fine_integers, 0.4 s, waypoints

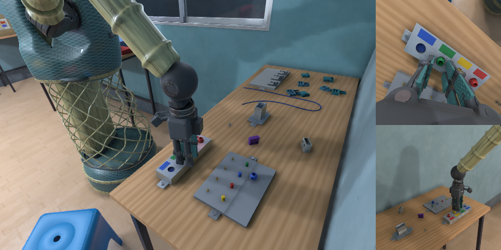R 743 -591 46, 0 0 -100, 9 100 0, 28. Camera 888 -1018 465, -25 78 -57, 96 25 -7
74288,-59126,4577,1461,31352,25,2834

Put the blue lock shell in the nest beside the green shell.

74861,-59104,6654,779,31382,42,2834
